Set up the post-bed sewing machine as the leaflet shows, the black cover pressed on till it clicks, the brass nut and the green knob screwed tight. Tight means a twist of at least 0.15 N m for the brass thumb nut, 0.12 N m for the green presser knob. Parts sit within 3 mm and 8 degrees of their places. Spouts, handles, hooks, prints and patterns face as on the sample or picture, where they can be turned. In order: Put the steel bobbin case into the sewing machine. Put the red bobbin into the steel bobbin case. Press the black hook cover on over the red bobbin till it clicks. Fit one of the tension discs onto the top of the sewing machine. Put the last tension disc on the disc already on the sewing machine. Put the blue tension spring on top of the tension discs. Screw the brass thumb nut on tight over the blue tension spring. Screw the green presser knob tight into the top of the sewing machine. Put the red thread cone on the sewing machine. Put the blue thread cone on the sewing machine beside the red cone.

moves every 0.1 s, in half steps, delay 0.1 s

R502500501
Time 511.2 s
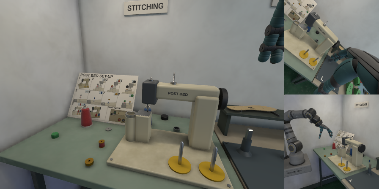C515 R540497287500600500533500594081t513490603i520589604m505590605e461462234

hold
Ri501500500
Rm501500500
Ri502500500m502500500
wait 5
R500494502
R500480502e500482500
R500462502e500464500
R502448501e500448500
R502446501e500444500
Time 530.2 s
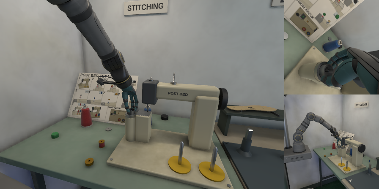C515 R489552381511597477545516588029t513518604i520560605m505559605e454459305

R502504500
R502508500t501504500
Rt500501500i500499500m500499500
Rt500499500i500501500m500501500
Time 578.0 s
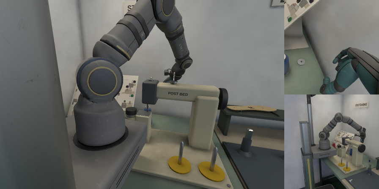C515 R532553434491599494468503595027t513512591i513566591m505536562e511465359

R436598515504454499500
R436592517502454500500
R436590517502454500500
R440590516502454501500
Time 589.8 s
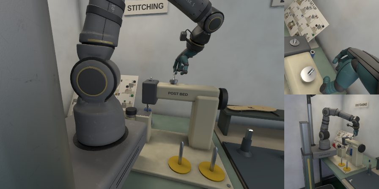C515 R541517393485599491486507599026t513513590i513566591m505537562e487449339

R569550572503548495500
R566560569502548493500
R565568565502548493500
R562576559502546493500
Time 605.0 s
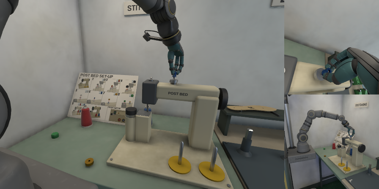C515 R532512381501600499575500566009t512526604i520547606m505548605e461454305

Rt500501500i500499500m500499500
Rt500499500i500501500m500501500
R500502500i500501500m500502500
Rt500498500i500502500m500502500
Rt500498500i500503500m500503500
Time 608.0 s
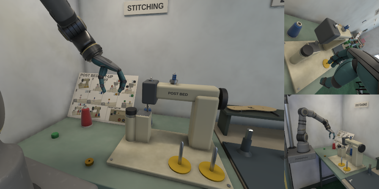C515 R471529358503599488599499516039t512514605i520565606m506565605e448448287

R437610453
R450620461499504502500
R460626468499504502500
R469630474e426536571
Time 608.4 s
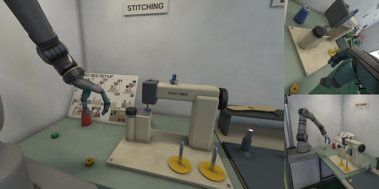C515 R460548350502599487599499513039t512514605i520565606m506565605e441450294

R477632481
R485630487
R490622492
R495600497
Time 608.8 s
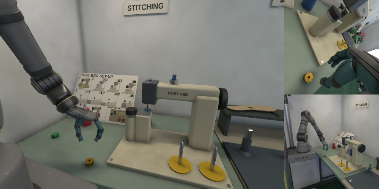C515 R456570347502599486599500512039t512514605i520565606m506565605e427459308

R500574498
R502542500
R502520500
hold
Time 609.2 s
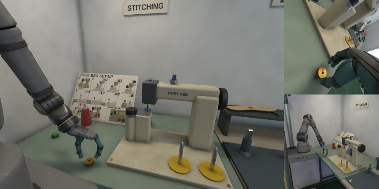C515 R455583347502599486599500512039t512514605i520565606m506565605e422466314

hold
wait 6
R502508500
R502518500
R502526500
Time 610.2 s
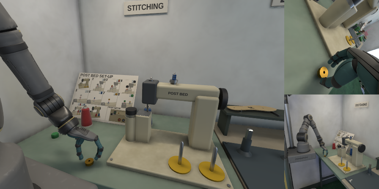C515 R455584347502599486599500512039t512514605i520565606m506565605e422466314

R502526500
R500518500
hold
hold
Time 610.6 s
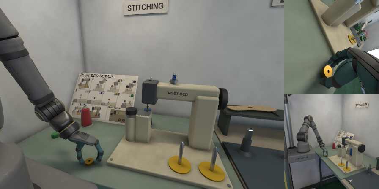C515 R455588347502599486599500512039t512514605i520565606m506565605e420469316

R502500500t500504500i500496500m500497500
Rt500506500i500494500m500495500
Rm500495500
Rt500505500i500494500m500495500
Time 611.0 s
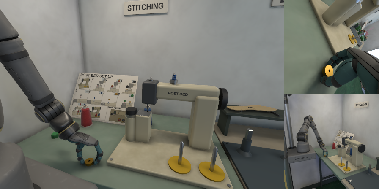C515 R455588347502599486599500512030t513518605i520560606m506561605e420469316

Rt500504500i500494500m500495500
Rt500504500i500494500m500495500
Rt500505500i500494500m500494500
Rt500502499i500498499m500499499
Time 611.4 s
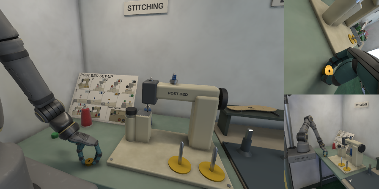C515 R455588347502599486599500512023t513520605i520555606m506556606e420469316

Rt501507499i499497499m500498499
Rt501511497i499496498m499497498
hold
Rt501511497i499494498m500495498
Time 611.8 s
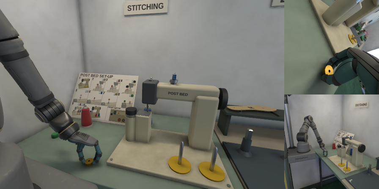C515 R455588347502599486599500512021t513522604i520555605m505556605e420469316

hold
hold
R503484503500498500500
R506464509500496500500
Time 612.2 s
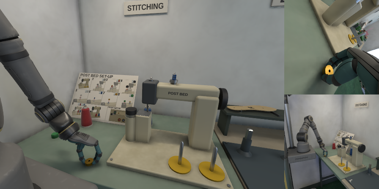C515 R455587347502599486599500512021t513522604i520555605m506556605e420469316

R514438525500488500500
R522418542500478500500
R531402561500466500500
R538394573500460500500
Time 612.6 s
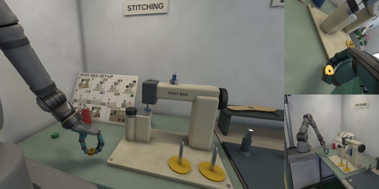C515 R458575353503599487597500522021t513522604i520555605m506556605e426461310

R545392584500456500500
R548394587500452500500
R550396591500452500500
R552396588500452500500
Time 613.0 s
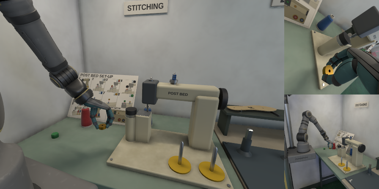C515 R465558367506599487588501547021t513522604i520555605m506556605e436454304

R553394586502454500500
R554392582502456500500
R555388577502458500500
R558386572500460500500
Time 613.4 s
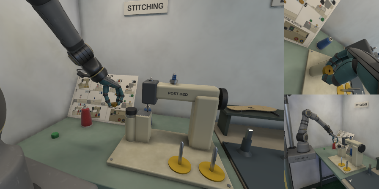C515 R474540381509599490573500568021t513522604i520555605m506556605e444451300

R566386562500460500500
R574388552500460500500
R587392537500460500500
R598398524500458500500
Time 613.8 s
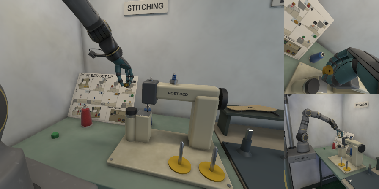C515 R486521390510599492556501583021t513522604i520555605m506556605e449450298

R612410506500456500500
R623426489500452500500
R632442475500450500500
R634456466500450500500
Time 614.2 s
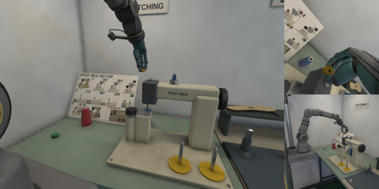C515 R505507390512599494533501594021t513522604i520555605m506556605e457451299

R634472460502450501500
R628486457502452501500
R606504462502460500500
R579516471500470500500
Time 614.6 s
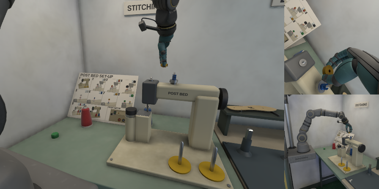C515 R526504383512599498506501600021t513522604i520555605m506556605e468454302

R545518483
R521512493500492500500
hold
hold
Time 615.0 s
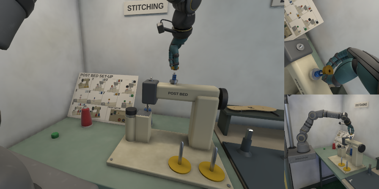C515 R532506381512599499499501600021t513522604i520555605m506556605e472456303

hold
hold
hold
R498500500
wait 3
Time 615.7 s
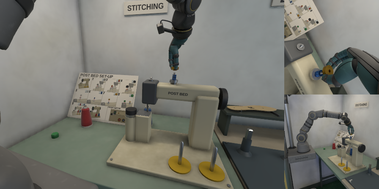C515 R532507381512599499499501600021t513522604i520555605m506556605e472456303

hold
R500500498
R500502498
R500506498
R500510500
R500514500
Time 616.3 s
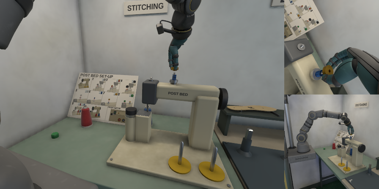C515 R531507381512599499499501600021t513522604i520555605m506556605e472456303

R500514500
hold
R502504500
hold
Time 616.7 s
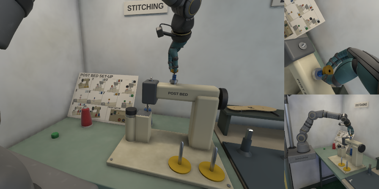C515 R531509381512599499499501600021t513522604i520555605m506556605e472456303

hold
R500500500
hold
R500502500t500510498i500494499
R500504500
hold
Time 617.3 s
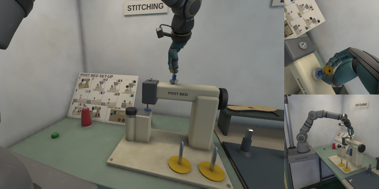C515 R532510381512599499499501600021t512522604i521555606m506556605e472456303

R500504500500502500500
R500502500500516500500
R500502502500532500500
R500502502500544500500
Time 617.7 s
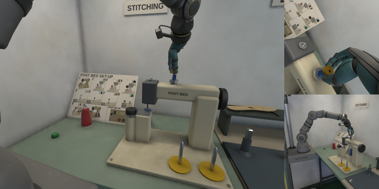C515 R531510381512599499506501600021t512522604i521554606m506556605e470456302

R500502502500550500500
R502502501500550500500
R502502501500550500500
R502502501500550500500
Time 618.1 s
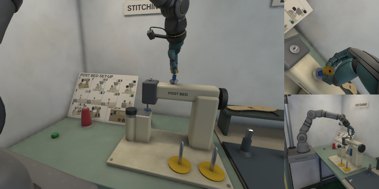C515 R531510381511599495534500594021t511522604i521554605m506556605e466454302

R502502501500548500500t503511498i499496499
R502502500498534500500
R502502500
hold
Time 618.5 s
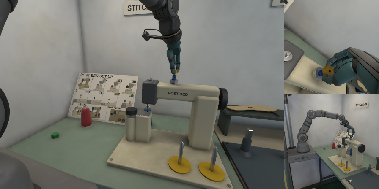C515 R532510381510599493553501585021t512522605i521554606m506556605e463454304

R502502500500502500500
hold
hold
hold
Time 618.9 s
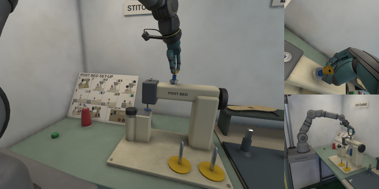C515 R532510381510599493554501584021t512522605i521555606m506556605e463454304

R502502501503500503500t501505499i499497499m500497499
R505504505506500507500t499500500i500499500m500499500
R510504506507500511500t500499500i500501500m500501500
R511504510507500513500t500499500i500502500m500502500
R513504509509500512500t501499500i500503500m500503500
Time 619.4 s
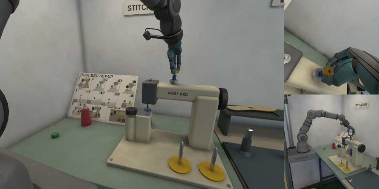C515 R532510382505600496554501584026t512518605i521555606m506557605e464455304

R511504512509500510500t500500499i500504500m500504500
R503504522506498507500t501496499i500510500m500509500
R496506536503494503500t501496499i500510500
R501506547500492502500
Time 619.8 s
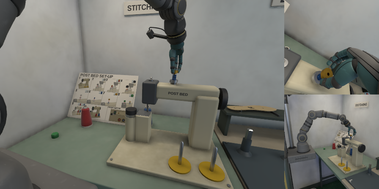C515 R533510385500600499553500585043t511508604i521564606m506565605e466456306

R512504553500492502500i499503500
R533504542500492500500t501506500
R544504522502492500500t498509500m499500500
R546502495502492500500t496509500
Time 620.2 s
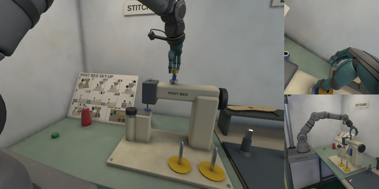C515 R535511392500600499550501587045t518509604i520567606m506567605e471461312

R534500471502492500500t494506500
R512500456502492500500t494502500
R490500451500492500500t495499500
R470500460500492500500t497496500
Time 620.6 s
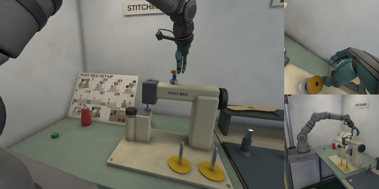C515 R539511387500600500546500589036t510519604i520567606m505567605e472460309

R458500477500492500500t500494501
R456500504500492500500t503492501
R461500528500492500500t505494501
R482500547500492500500t507497500
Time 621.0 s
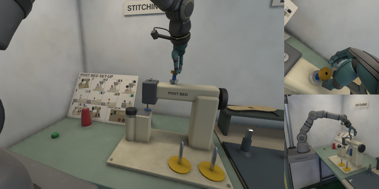C515 R533511385500600500542500591046t507508604i520567606m505567605e469456305

R503500555500492500500t507502500
R525500545500492500500t506507500
R542502529500494500500t501511500
R545500500500494500500t498511500
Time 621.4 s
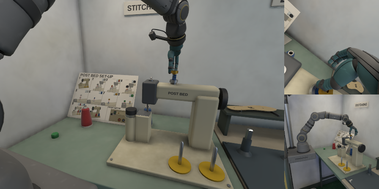C515 R534511392500600500538500592046t519508604i520567606m505567605e473461311

R538500477500492500500t495507500
R518500457502492500500t494503500
R496502450502492500500t494499500
R475502457500492500500t495495501
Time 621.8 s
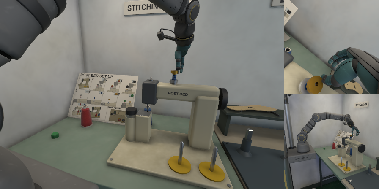C515 R538511388500600500535500594033t512521603i520567606m505567605e475460308

R459500473500492500500t498492501
R454500499500492500500t501490501
R458500524500492500500t504493501
R476500545500492500500t507497501
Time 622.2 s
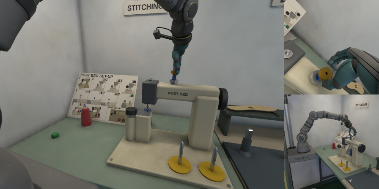C515 R532511385501600500531500595046t507508604i520567606m505567605e471457305

R496500554500492502500t508501500
R520500549500492502500t506507500
R537502534500494500500t502511500
R545500506500494500500t497511500
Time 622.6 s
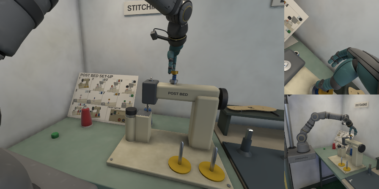C515 R533511393500600500527500596046t519508604i520567606m505567605e475462310

R541502480500492500500t495508500
R523500460500492500500t494504500
R504500450502492500500t494499500
R481500453502492500500t495495500
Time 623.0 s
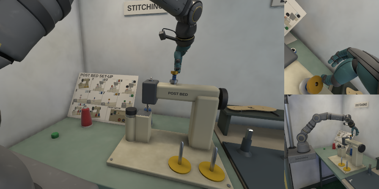C515 R538511388500600500523500597033t512521604i520567606m505567605e477462309

R463500466500492500500t498491500
R453500493500492500500t501490501
R455500519500492500500t504492501
R471500542500492500500t506496501
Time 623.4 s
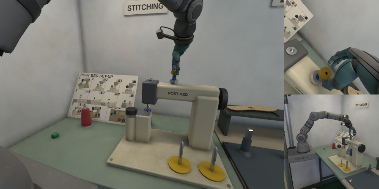C515 R532511385500600500519500598046t507508604i520567606m505567605e474458305

R490500554500492500500t507501500
R514500550500492500500t506507500
R532502540500492500500t502511500
R544500512500492500500t497513500
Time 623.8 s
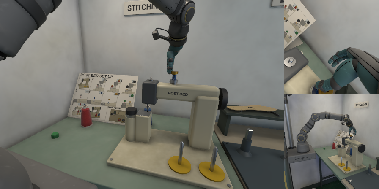C515 R531511392500600500514500599050t520504604i520567606m505567605e477462310

R544500487500492500500t494512500
R533500465502492500500t489513500
R523500451502492500500t485511500
R511492444501492498500t480506500
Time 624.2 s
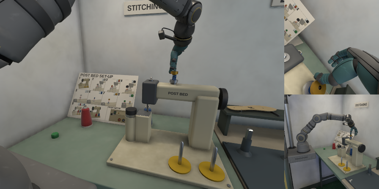C515 R534511390499600500511500599035t530520603i520567606m505567605e479463309

R506482445500492498500t478498501
R498474457500492498500t475489502
R497470470500492498500t474480503
R501476471500492498500t473474503
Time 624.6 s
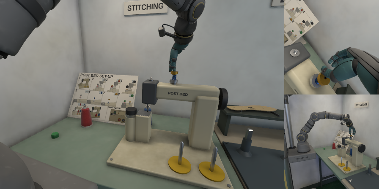C515 R533508383501600500508500600030t514524603i520567606m505567605e476459304

R494494483500490502500t492486501
R494510491500490500500t506496501
R499520496500492500500t510501501
R502526500500492500500e502506510
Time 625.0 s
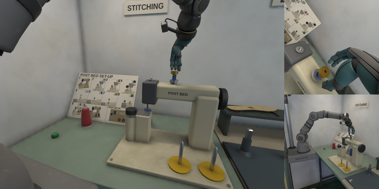C515 R532508381500600500502500600043t509511604i520567606m505567605e476458303

R502524501498492500500
R500516502
hold
hold
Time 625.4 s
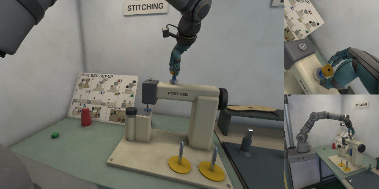C515 R532511381500600500499500600042t512512604i520567606m505567605e477459304

Rt501503500i500497500m500498500
Rt501505500i500495500m500495500
Ri500495500
Rt500504500i500494500m500495500
Rt500504500i500494500m500495500
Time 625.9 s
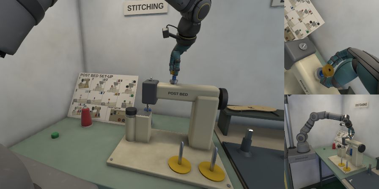C515 R532512381500600500499500600034t513516604i520562606m505562605e477459304

Rt500504500i500494500m500495500
Rt500504500i500494500m500495500
Rt500504500i500494500m500495500
Rt500504500i500499499m500495500
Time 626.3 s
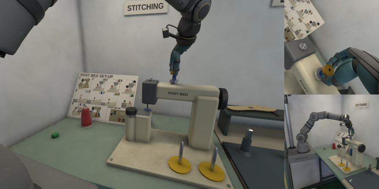C515 R532512381500600500499500600024t513520605i520556606m505557605e477459304

Rt500499500m500495500
Rt500506498i500494498m500498499
Rt501515495i499488497m500494497
R500500498500504500500t502522494i498486497m500492496
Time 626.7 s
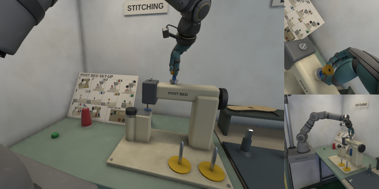C515 R532512381500600500499500600022t513520604i520555605m505554605e477459304

R500498498500522500500t502519495i498488497
R500498498500544500500
R500498500500560500500t503519494i498487496
R500498500502564500500t504521493m499491496
